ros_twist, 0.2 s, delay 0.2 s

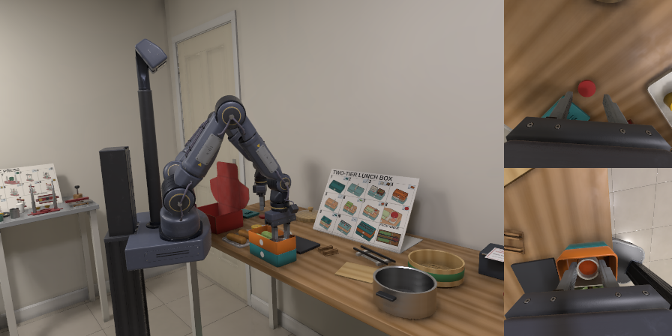R 416 -240 80, 0 0 -100, -93 -36 0, 40. L 490 305 65, 0 0 -100, -34 -94 0, 58. Base. Camera 51 -1419 559, 22 96 -16, 97 -23 -5

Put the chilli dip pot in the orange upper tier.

right_twist: {linear: {x: 0.000, y: -0.002, z: -0.003}, angular: {x: 0.00, y: 0.00, z: 0.00}}
right_gripper: {position: 0.055}
left_twist: {linear: {x: 0.000, y: 0.000, z: 0.000}, angular: {x: 0.00, y: 0.00, z: 0.00}}
left_gripper: {position: 0.058}
cmd_vel: {linear: {x: 0.000, y: 0.000}, angular: {z: 0.00}}
